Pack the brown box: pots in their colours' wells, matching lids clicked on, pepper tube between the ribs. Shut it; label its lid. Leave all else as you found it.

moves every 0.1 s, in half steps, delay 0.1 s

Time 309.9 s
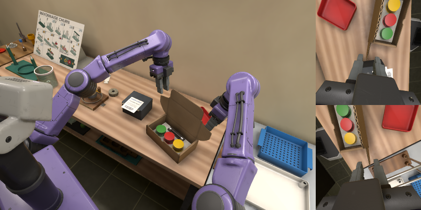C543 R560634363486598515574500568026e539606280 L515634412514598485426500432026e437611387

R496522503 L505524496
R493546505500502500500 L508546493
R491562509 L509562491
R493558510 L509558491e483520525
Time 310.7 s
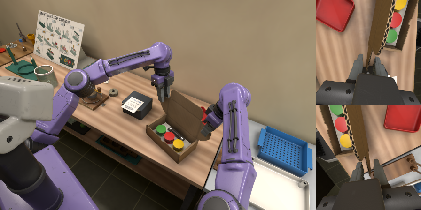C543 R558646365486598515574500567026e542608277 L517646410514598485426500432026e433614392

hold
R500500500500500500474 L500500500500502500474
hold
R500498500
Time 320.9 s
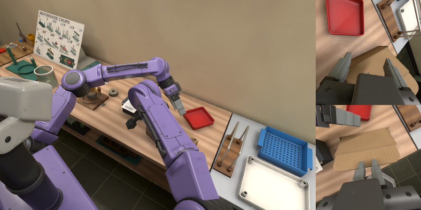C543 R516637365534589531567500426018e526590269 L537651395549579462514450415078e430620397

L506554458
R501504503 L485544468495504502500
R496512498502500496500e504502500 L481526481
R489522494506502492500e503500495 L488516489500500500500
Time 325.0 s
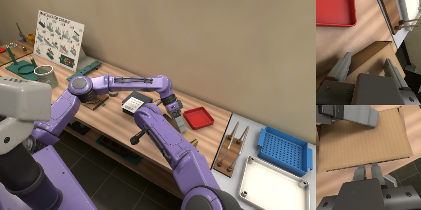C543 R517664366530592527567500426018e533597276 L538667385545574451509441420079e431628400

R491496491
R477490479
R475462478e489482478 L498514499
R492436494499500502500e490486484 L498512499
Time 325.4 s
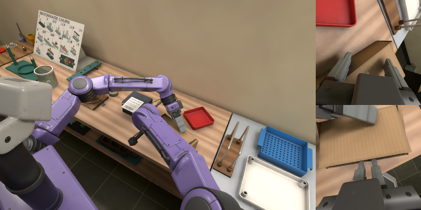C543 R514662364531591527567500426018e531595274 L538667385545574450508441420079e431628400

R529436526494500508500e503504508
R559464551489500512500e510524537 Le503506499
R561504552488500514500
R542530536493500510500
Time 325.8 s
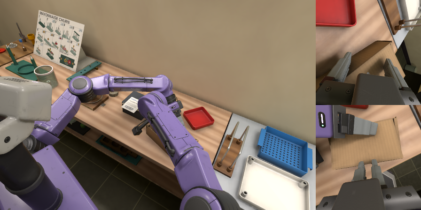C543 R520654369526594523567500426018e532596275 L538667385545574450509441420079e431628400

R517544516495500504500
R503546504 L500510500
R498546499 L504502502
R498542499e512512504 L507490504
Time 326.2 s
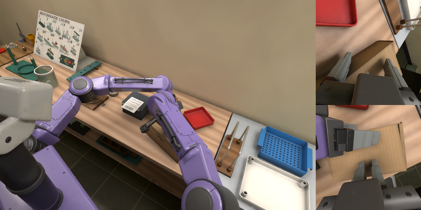C543 R523660372523595520567500425018e533600280 L538668385544575451508442419078e431628400

R498530499
L505492503
hold
hold
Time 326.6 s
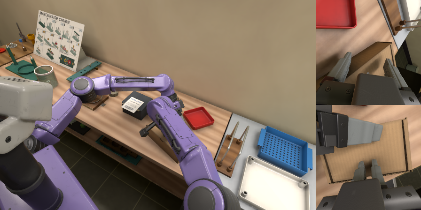C543 R523665372523595520567500425018e535601281 L539666385543576451509442419078e433628399

hold
R505472498 L502472505500500500460
R510444498500498500500 L503444511502500501460
R515432497498488499500 L492430516509502500460
R515448497496474500500e512506490 L475440514520506501475
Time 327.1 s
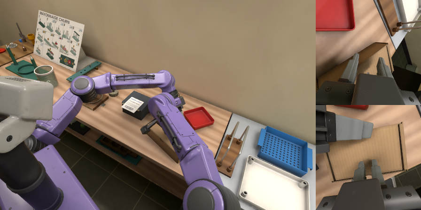C543 R524659372523595520567500426018e534600280 L540661387543576452509443418038e433626398

R514470498491464500500e521518495 L456462515530510502500
R513482500491458500500 L446480517537512503500
R510488498489456499500 L438496519540514505500
R508488497489454499500 L433502517541514503500e443470509
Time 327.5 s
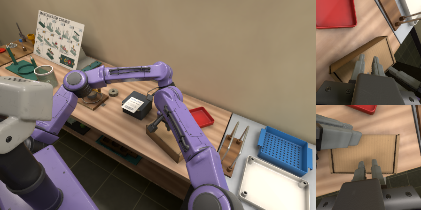C543 R527653371519596521582497442018e536602279 L532654389540584464505459409020e429619397

R508490497489454499500 L429502515543514504500e439472509
R512490499489454499500 L428504517543514504500
R514492498489456499500 L430502518543514504500
R515490497489456499500e515522506 L430504518541514503500
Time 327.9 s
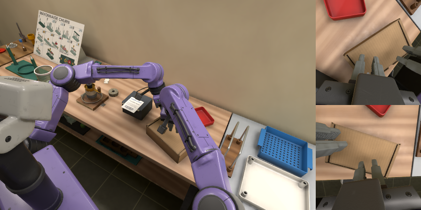C543 R529651371513597518596492471018e539605279 L518655393535593486496487401020e416612398

R515492497491456500500 L430502518541514503500
R515492497491454500500 L430502518540514505500
R515494497489454499500 L430500518542514506500
R515492497489456499500 L430500518542514506500
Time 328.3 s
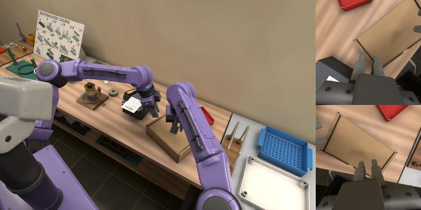C543 R531650370509598516600491496018e542608280 L507655395533594505489509401020e407609398

R515492497489456499500 L430498518543514504500e441496496
R517492498489456499500 L432498518543514504500e440502498
R518492496489454499500 L433498517541514503500
R518492496489454499500 L433498517541512503500
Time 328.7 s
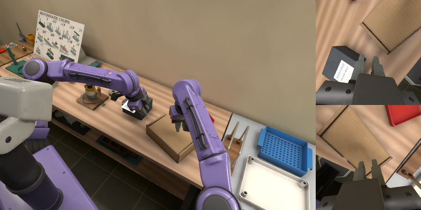C543 R535648370505599511596492527018e542612283 L494655399532590529479537409020e393608397

R518492496491454500500e503516515 L431498516541512503500
R516492495491456500500e502516517 L430496518542512506500
R517492498491456500500e501514516 L432496518542514506500
R515494497489460499500e496508516 L434496518542512506500
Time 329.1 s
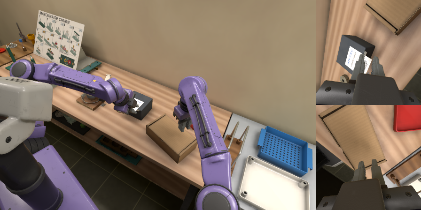C543 R538647369503600506585494553018e542614285 L481654402533581548471557424020e382610396

R513496498492468498500 L442496512537512503500
R508496497494478499500 L452496509530508502500
L472498506517506502500
R503498499 L487500502508502502500
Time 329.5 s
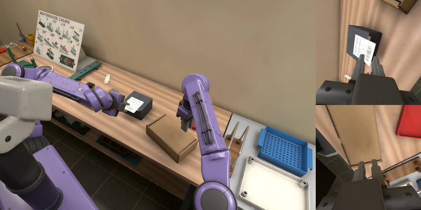C543 R539646369503600503575496566018e542615287 L473654403535571561466570437020e375614396

hold
hold
hold
L506510510500500500510
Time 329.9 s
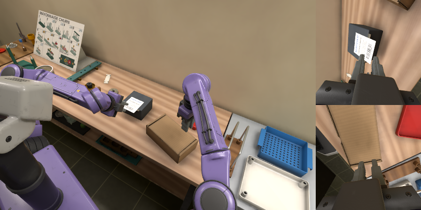C543 R540646369503600502575496566018e542615287 L472654403535571562465571439020e373615396

L512522520
L516530526
L514530525
L511526522
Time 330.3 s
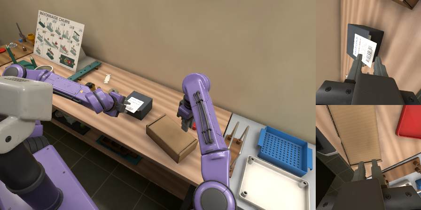C543 R540646369503600502575496566018e542615287 L474657407535571562465571439030e374616397

L510524519
L507516513
hold
hold
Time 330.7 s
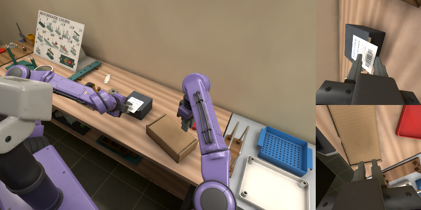C543 R540646369503600502575496566018e542615287 L476661410535571562465571439030e376618398

L500498500
hold
L500498500500500500470
L500500500
hold
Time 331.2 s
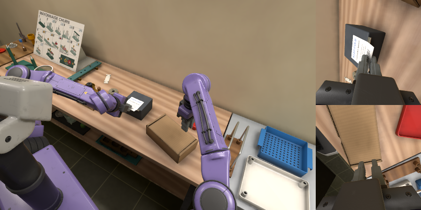C543 R539646369503600502575496566018e542615287 L476660410535570562466572439002e376618398

hold
L499512497
L497502494e502504501
L495490488
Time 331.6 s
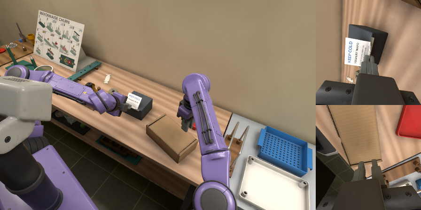C543 R540646369503600502575496566018e542615287 L476659410536569563467573440000e375618398

L492478485
L492466485
L488458480
L490452472
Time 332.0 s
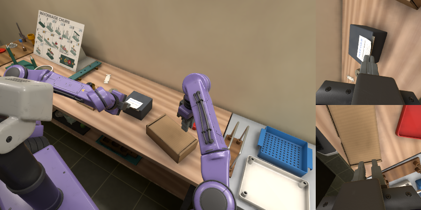C543 R540646369503600502575496566018e541615287 L475656408535570562465571439000e375617398

L503452463501504498500
L528462456504506497500
L565480448507512495500e558454492
L594494441511516492500e587450494
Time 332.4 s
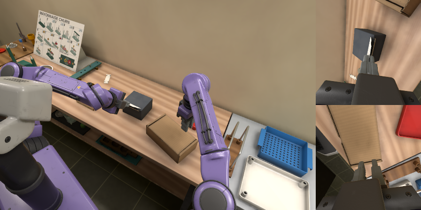C543 R539646369503600502575496566018e541615287 L476648402537569562465572441000e375612395

L615506436512520490500e603454493
L618508433513522489500e610460488
L618510433513522489500e612468484
L618508433514522487500e612476480
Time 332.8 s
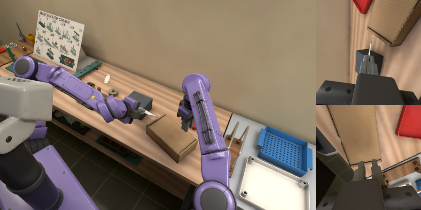C543 R540646369503600502575496566018e541615287 L498648389549561562462579452000e397602393

L618510433514522487500e612484475
L616508434514522487500e607494472
L600506442510518489500e590500475
L578504455509514491500e569504480
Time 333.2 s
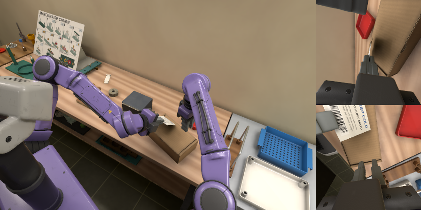C543 R540646369503600502575496566018e541615287 L519650378560553560462585463000e416599388

L545502474
L520500488502506496500
hold
hold
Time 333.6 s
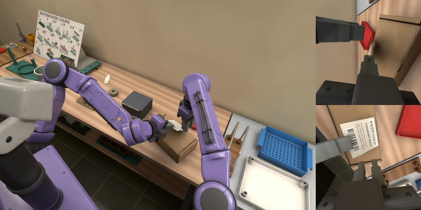C543 R540646369503600502575496566018e541615287 L525650375563551559463586466000e422600386

hold
L498512499
R496502503 L496526498
R480510521500498500500 L493534496
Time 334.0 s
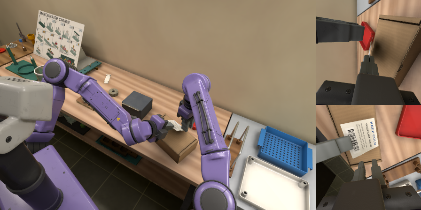C543 R540646369503600502575496566018e541615287 L524652375564550558463586466000e422600387

R463522544 L489536494
R451542560500496500500 L489536492
R447562563e476532555 L489536492
R463574544e494540537 L491534491
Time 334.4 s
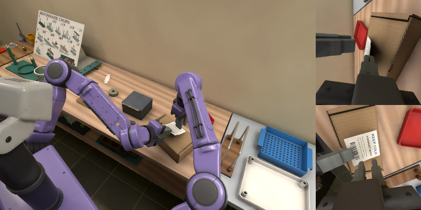C543 R533651376503600502574497567018e538616293 L523657374564550558463586466000e423601387

R483576523e510540516 L493532492
R499566506e518532500 L496522495
R502552501e516526495
R500532500 L497502496
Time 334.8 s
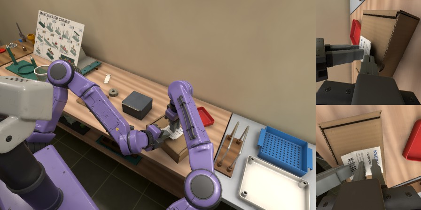C543 R530665381503600502574496568018e539624297 L522663373564550558463586466000e425601387

hold
L497498496502500501500
hold
hold
L499494497501500503512
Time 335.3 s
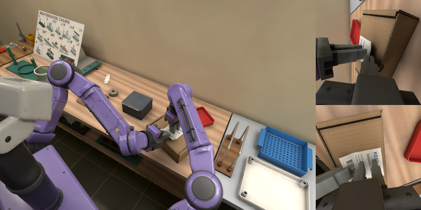C543 R530665381503600503574496568018e539624297 L522663373564550559464587466000e425602387

L496492495
L485492485e492494498
L472490476500500500500e487490495
L463486481e478488500
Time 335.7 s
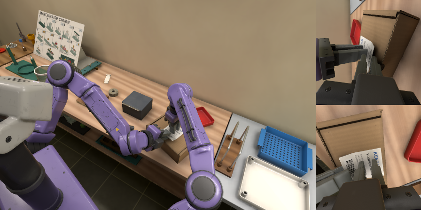C543 R530665381503600503574496568018e539624297 L520662372564550559463587466012e424601386

L458486494
L449478521
R496506498 L443474540
R488490489 L447474549
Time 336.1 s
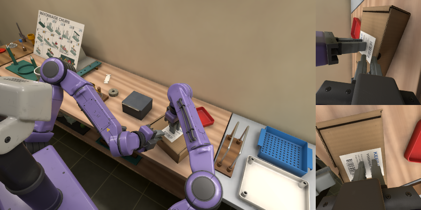C543 R530665381503600503574496568018e539624297 L512658371564550559463587466012e414599388

R477474479 L458480541
R468474470 L474488525
R469490468 Le483508511
R477518479 L497498501
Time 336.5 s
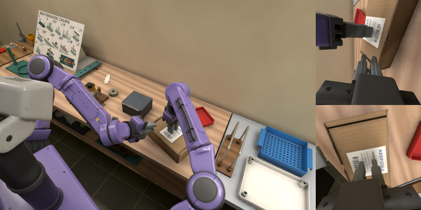C543 R526662377503600503574496568018e540620294 L505655378564550559463587466012e405601392

R491534491
R498530499
R500512500
R500498500e502508501
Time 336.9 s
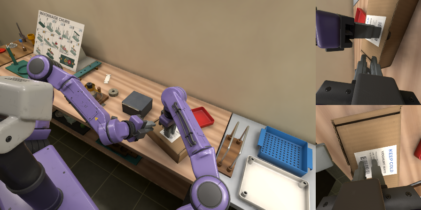C543 R524666375503600503574496568018e541621293 L505655378564550559463587466012e405601392

R498486499
R498476499
R498470499
R498480499
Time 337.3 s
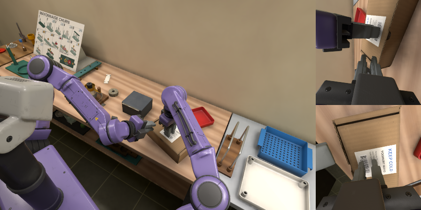C543 R524664375503600503574496568018e541621293 L505655378564550559463587466012e405601392

R500490500
hold
hold
hold
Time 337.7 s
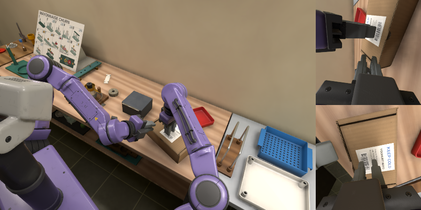C543 R524661375503600503574496568018e540620293 L505655378564550559463587466012e405601392

R508476489500500500540 L490482511500500500540
R521452477500500500540 L479464523500500500540
R533422463500500500540 L467440537500500500540
R537410456500500500522e502464462 L461430540500500500529
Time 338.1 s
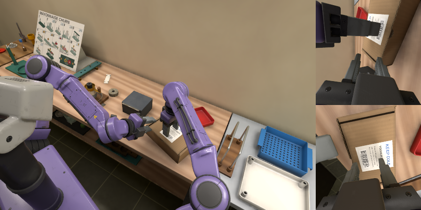C543 R526658374503600503574496568058e541618291 L504653380564550559463587466052e402602393

R535414459e499468468 L464436538
R527434469 L473450531
R516462482 L485472519
hold
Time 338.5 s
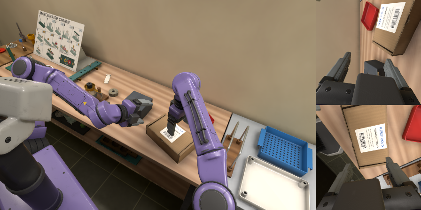C543 R531643367503600503574496568080e541612285 L497642386564550558463587466081e389605394

L499498502
hold
hold
hold
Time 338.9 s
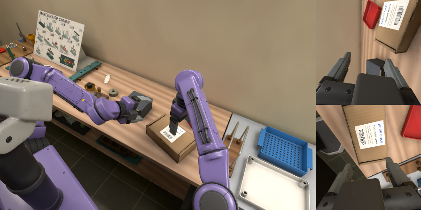C543 R532641366503600503574496568080e540611285 L497640387564550559463587466081e388605394

hold
hold
R500502500
hold
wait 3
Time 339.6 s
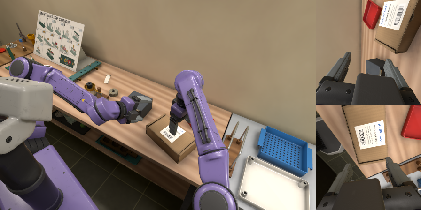C543 R532642366503600503574496568080e540611285 L497640387564550559463587466081e388605394

hold
hold
hold
hold
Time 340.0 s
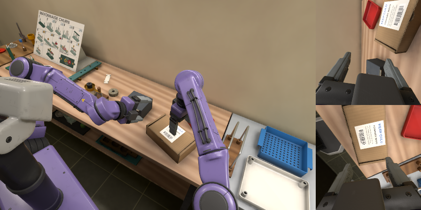C543 R532642366503600503574496568080e540611285 L497640387564550559463587466081e388605394

hold
hold
hold
hold
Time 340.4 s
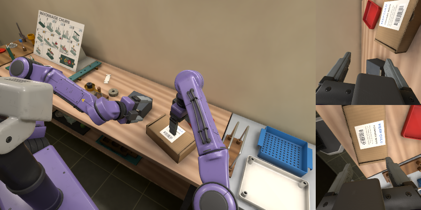C543 R532642366503600503574496568080e540611285 L497640387564550559463587466081e388605394

done
